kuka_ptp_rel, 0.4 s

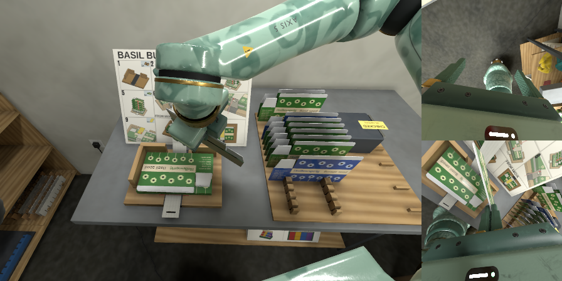R joints 115 22 -102 123 -134 109 25, 413 -81 222, 38 -15 -91, 59 -72 37, 2. L joints 66 8 78 95 60 141 70, 310 586 101, -6 -5 -100, 67 -74 0, 110. Torso joints 354. Base. Head -15 50. Camera 135 -20 536, 62 -17 -77, -26 -97 0

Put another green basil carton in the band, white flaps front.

R: PTP_REL {A1 0.04, A2 -18.51, A3 -11.13, A4 -5.88, A5 -9.90, A6 -3.95, A7 -8.29}
R: GRIP(0.0)
L: PTP_REL {A1 0.03, A2 -0.08, A3 -0.02, A4 0.11, A5 -0.06, A6 -0.01, A7 -0.02}
